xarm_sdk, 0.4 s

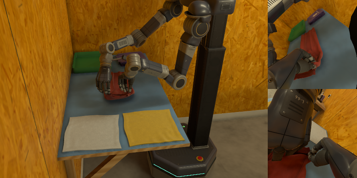R 543 204 875, 1 3 -100, 23 97 3, 0, tips 16 40 123, 22 48 125, 7 48 126, -13 47 122, -27 49 109. L 421 203 876, -1 4 -100, -23 97 4, 0, tips 15 -47 125, 24 -59 126, 4 -58 126, -13 -50 122, -28 -52 109. Base. Camera 563 1373 1564, -12 -86 -50, -99 14 -1
right.set_servo_cartesian([542.5, 203.7, 875.0, 178.4, 0.1, 166.7])
right.set_gripper_position(0)
right.move_thumb(15.8, 40.0, 123.4)
right.move_index(21.7, 48.3, 125.0)
right.move_middle(7.4, 47.9, 125.9)
right.move_ring(-12.5, 46.8, 121.9)
right.move_little(-27.2, 49.1, 109.5)
left.set_servo_cartesian([421.1, 203.1, 875.5, 177.7, -0.2, -166.8])
left.set_gripper_position(0)
left.move_thumb(14.7, -46.5, 124.6)
left.move_index(24.1, -59.0, 126.2)
left.move_middle(4.3, -57.6, 125.8)
left.move_ring(-12.7, -50.3, 121.9)
left.move_little(-27.9, -52.5, 109.2)
base.move(0.0, 0.0, 0.0)

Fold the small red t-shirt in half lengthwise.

right.set_servo_cartesian([541.4, 177.1, 910.8, 176.6, 0.0, 168.5])
right.move_thumb(18.8, 68.4, 109.7)
right.move_index(19.1, 30.6, 116.1)
right.move_middle(4.8, 37.7, 119.8)
right.move_ring(-12.6, 47.7, 122.0)
right.move_little(-27.1, 49.1, 109.5)
left.set_servo_cartesian([420.3, 176.0, 910.8, 175.6, -0.1, -168.3])
left.move_thumb(19.1, -81.1, 106.5)
left.move_index(19.3, -38.9, 117.1)
left.move_middle(4.7, -46.6, 120.6)
left.move_ring(-12.7, -50.4, 121.8)
left.move_little(-27.8, -52.5, 109.2)
base.move(0.1, 0.0, 0.0)
